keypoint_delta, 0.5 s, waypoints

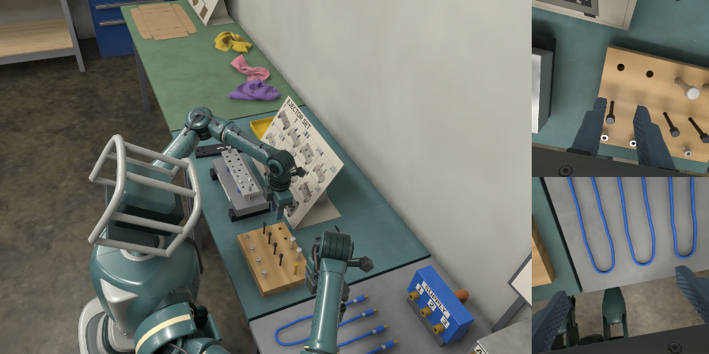R 173 893 532, 0 100 0, 40 0 -92, 110. L 81 1006 914, 0 100 0, 38 0 -92, 29. Base. Camera 1140, 3 68 73, 100 -5 0

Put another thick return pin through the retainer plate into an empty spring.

R500500500500500500500500500 L553521431503499500503500500 B500500500
